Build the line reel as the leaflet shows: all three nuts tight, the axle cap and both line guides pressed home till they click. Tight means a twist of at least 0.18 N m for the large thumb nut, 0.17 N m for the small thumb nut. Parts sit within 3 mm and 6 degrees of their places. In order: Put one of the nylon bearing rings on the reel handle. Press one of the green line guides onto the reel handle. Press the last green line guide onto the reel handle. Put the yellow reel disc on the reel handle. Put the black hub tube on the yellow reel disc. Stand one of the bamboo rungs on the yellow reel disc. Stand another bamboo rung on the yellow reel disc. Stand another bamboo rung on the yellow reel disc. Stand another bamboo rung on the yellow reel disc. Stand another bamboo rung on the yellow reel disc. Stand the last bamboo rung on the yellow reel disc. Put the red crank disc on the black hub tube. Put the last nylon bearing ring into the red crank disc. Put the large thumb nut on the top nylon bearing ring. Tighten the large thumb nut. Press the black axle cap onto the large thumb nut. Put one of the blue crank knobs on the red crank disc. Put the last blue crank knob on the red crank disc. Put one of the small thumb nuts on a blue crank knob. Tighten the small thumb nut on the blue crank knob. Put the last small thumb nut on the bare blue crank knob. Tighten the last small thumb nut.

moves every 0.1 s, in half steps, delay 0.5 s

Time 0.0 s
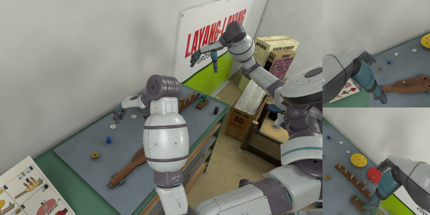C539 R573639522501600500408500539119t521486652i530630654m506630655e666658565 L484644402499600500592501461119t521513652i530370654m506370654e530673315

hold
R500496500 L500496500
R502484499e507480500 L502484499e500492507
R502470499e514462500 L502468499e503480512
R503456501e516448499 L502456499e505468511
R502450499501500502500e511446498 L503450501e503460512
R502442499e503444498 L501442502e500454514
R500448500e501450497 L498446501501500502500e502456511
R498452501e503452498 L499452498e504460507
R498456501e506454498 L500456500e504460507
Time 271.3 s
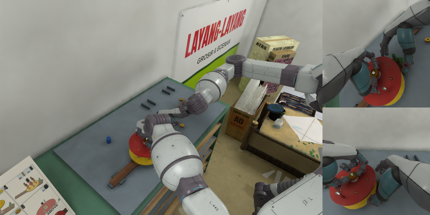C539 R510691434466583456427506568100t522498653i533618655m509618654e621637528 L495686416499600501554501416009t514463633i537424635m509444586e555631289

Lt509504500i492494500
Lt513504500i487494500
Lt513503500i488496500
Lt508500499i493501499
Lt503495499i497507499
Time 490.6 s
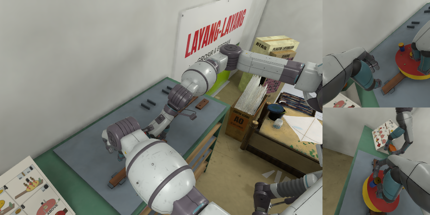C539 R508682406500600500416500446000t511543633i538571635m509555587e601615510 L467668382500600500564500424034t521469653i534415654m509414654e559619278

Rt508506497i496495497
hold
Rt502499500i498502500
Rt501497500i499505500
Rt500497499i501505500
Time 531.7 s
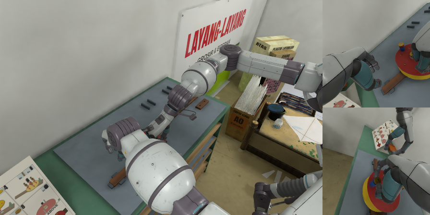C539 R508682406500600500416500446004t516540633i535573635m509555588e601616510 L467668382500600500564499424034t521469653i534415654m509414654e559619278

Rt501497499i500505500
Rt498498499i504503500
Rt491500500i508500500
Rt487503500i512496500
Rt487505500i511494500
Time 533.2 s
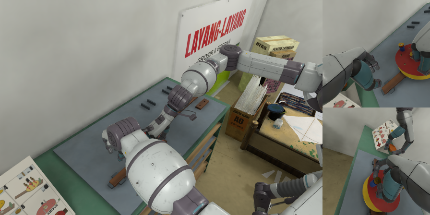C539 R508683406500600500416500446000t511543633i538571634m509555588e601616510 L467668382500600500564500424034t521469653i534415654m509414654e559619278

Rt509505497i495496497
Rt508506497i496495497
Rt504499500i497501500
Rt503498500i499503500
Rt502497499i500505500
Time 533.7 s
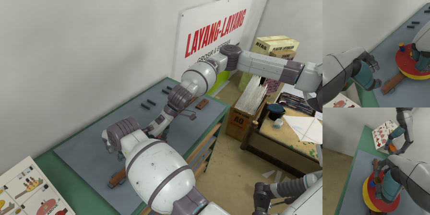C539 R508683406500600500416500446005t516539633i534574635m509555588e601616510 L467668382500600500564499424034t521469653i534415654m509414654e559619278

R500500498t499498499i502503500
Rt494500500i507501500
Rt488502500i511497500
Rt486504500i512494500
Rt490505500
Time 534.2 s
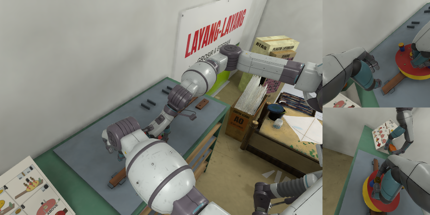C539 R508683406500600500416500446009t524536633i527577635m509555588e601616510 L467668382500600500564499424034t521469653i534415654m509414654e559619278

Rt498507500i502494499
Rt504508499i496492498
Rt506509498i494491497
Rt507505499i496494498
Ri496496498
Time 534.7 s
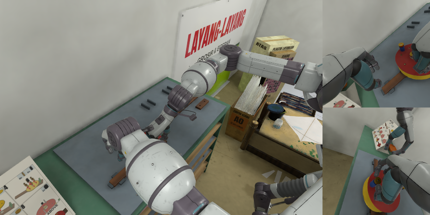C539 R508683406500600500416500446010t513536633i538577635m509555588e601616510 L467668382500600500564500424034t521469653i534415654m509414654e559619278

Rt507504498
Rt508504497i495497497
Rt509504497i495497497
Rt509504497i494497497
Rt509505497i494496497
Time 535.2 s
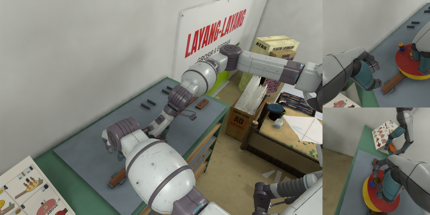C539 R508683406500600500416500446000t512543633i538571634m509555588e601616510 L467668382500600500564500424034t521469653i534415654m509414654e559619278

Rt508506497
Rt507506497i497495498
Rt503499500i498502500
Rt502498499i499505500
Rt501498499i501505500
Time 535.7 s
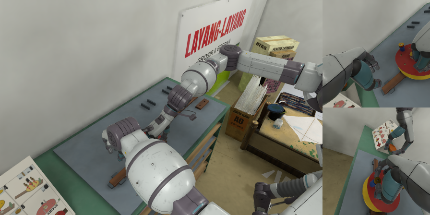C539 R508683406500600500416500446005t518539633i533574635m509555588e601616510 L467668382500600500564499424034t521469653i534415654m509414654e559619278

Rt497499499i505502500
Rt491500500i510499500
Rt486503500i512495500
Rt488504500i510494500
Rt494506500i504494500
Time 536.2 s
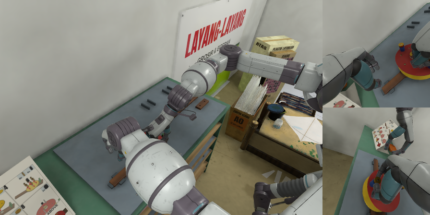C539 R508683406500600500416500446010t524536633i526578635m509555588e601616510 L467668382500600500564499424034t521469653i534415654m509414654e559619278

Rt502508499i499493498
Rt506509498i495491497
Rt507506499
Ri496496498
Rt506504499i495496498
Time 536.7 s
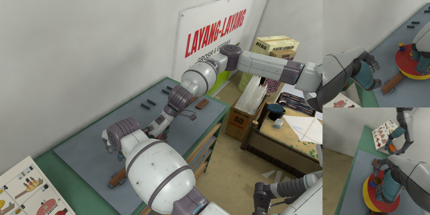C539 R508683406500600500416500446008t511537632i540576635m509555588e601616510 L467668382500600500564500424034t521469653i534415654m509414654e559619278

Rt507504498i495497498
Rt509503498i495497498
Rt510504497i495497497
Rt509504497i494496497
Rt509505497i495496497
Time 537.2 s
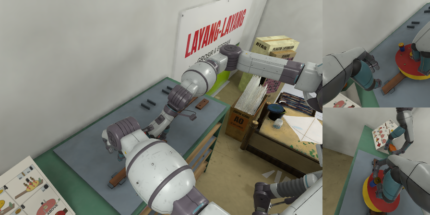C539 R508683406500600500416500446000t512542633i538570634m509555588e601616510 L467668382500600500564499424034t521469653i534415654m509414654e559619278

Ri496495497
Rt504499500i498501500
Rt502498500i499503500
Rt501497499i500505500
Rt498498499i502503500
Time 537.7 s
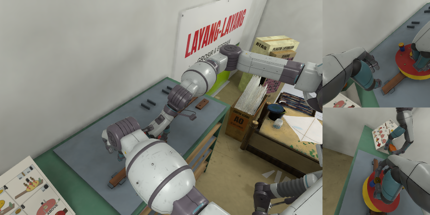C539 R508683406500600500416500446006t519538633i531574635m509555588e601616510 L467668382500600500564499424034t521469653i534415654m509414654e559619278

Rt493500500i508501500
Rt488502500i512497500
Rt487505500i512494500
Rt492506500i506494500
Rt499507500i500493499
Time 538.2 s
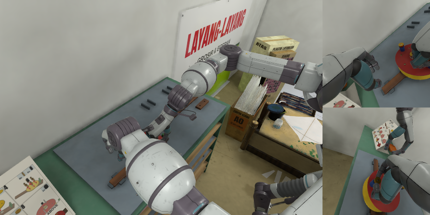C539 R508683406500600500416500446011t524535633i527579635m509555588e601616510 L467668382500600500564499424034t521469653i534415654m509414654e559619278

Rt505508499i496492498
Rt506508498i495492497
Rt506505499i496495498
hold
Rt507504498i496496498
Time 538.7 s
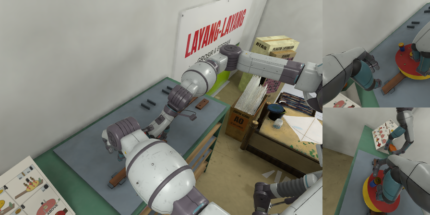C539 R508683406500600500416500446006t510538633i541575635m509555588e601616510 L467668382500600500564500424034t521469653i534415654m509414654e559619278

Rt508503497i495497497
Rt509503497i494497497
Rt510504497i494497497
Rt509505497i494496497
Rt509506497
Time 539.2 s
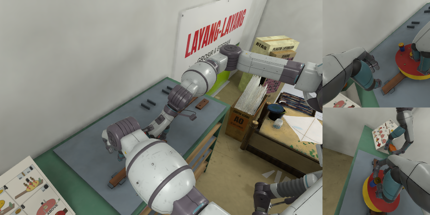C539 R508682406500600500416500446000t512542633i538571635m509555588e601616510 L467668382500600500564500424034t521469653i534415654m509414654e559619278

hold
Rt503499500i499502500
Rt501497499i500505500
Rt499498499i501505500
Rt494499500i505502500
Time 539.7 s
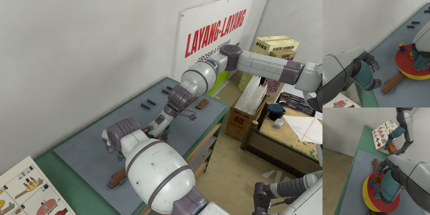C539 R508683406500600500416500446007t520538633i530575635m509555588e601616510 L467668382500600500564499424034t521469653i534415654m509414654e559619278

Rt489501500i510498500
Rt486504500i512495500
Rt490505500i509494500
Rt497506499i503494499
Rt503508499i497492498
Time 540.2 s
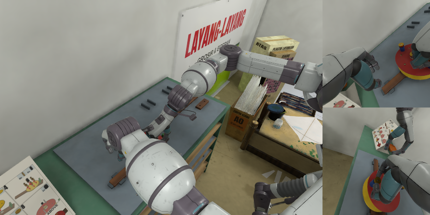C539 R508683406500600500416500446012t524535632i527580634m509555588e601616510 L467668382500600500564500424034t521469653i534415654m509414654e559619278

Rt506509498i495491497
Rt506506499i496494498
Rt506504499i496496498
Rt507504499
Rt508503498i495497498
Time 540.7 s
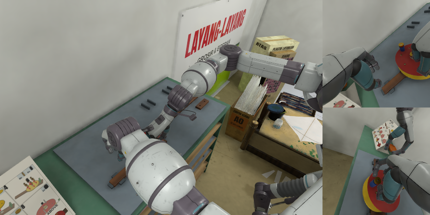C539 R508683406500600500416500446005t510539633i541574634m509555588e601616510 L467668382500600500564499424034t521469653i534415654m509414654e559619278

Rt509503498i495497498
Rt509504497i494497497
Rt509505497i494496497
Rt508506497i495496497
Rt508506498
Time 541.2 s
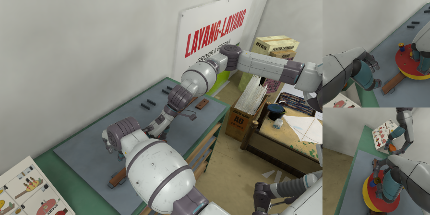C539 R508682406500600500416500446001t513542633i537571634m509555588e601616510 L467668382500600500564500424034t521469653i534415654m509414654e559619278

Rt503499500i498501500
Rt502498499i499504500
Rt501498499i500505500
Rt498499499i504503500
Rt492500500i509500500
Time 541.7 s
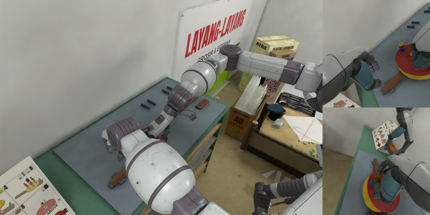C539 R508683406500600500416500446007t521538633i529575634m509555588e601616510 L467668382500600500564499424034t521469653i534415654m509414654e559619278

Rt487502500i512496500
Rt487504500i511494500
Rt493506500i505494500
Rt500508500i499493499
Rt505509499i495491498
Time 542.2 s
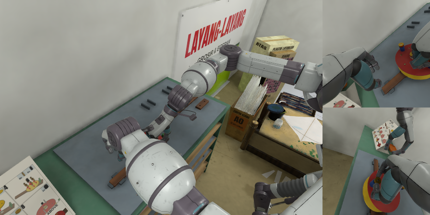C539 R508683406500600500416500446012t524535632i528580635m509555588e601616510 L467668382500600500564500424034t521469653i534415654m509414654e559619278

Rt507507499i495493498
Rt506505499
Rt506504498i496496497
R500502500t507503498i495496497
Rt509503498i495497497
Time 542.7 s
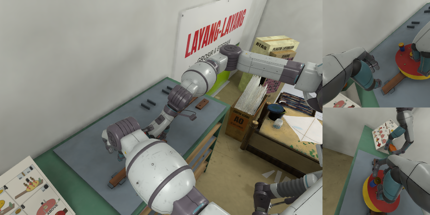C539 R508683406500600500416500446003t510541633i540573634m509555588e601616510 L467668382500600500564500424034t521469653i534415654m509414654e559619278

Rt509504497i494497497
Rt510504497i495496497
Rt509505497i495496497
Rt508506497
Rt504499500i497501500
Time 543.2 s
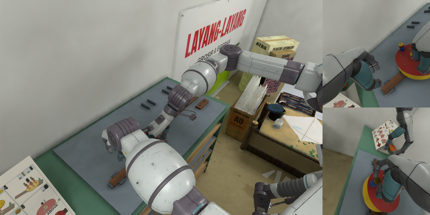C539 R508683406500600500416500446002t513541633i536572635m509555588e601616510 L467668382500600500564500424034t521469653i534415654m509414654e559619278

Rt502499500i499503500
Rt501497500i499505500
Rt499498499i502503500
Rt494499499i507501500
Rt488502500i511497500
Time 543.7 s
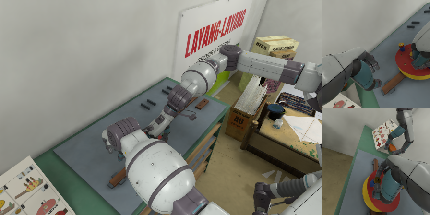C539 R508683406500600500416500446007t523538633i528576634m509555588e601616510 L467668382500600500564499424034t521469653i534415654m509414654e559619278

Rt486504500i512494500
Rt490505500i507494500
Rt498506500i502493499
Rt504508499i496492498
Rt507509498i495492497
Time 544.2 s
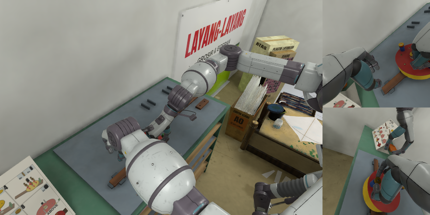C539 R508683406500600500416500446013t522535632i530580635m509555588e601616510 L467668382500600500564500424034t521469653i534415654m509414654e559619278

Rt506505499
Rt506504499i496496498
Rt507504498
Rt508503498i495497497
Rt509503497i494497497
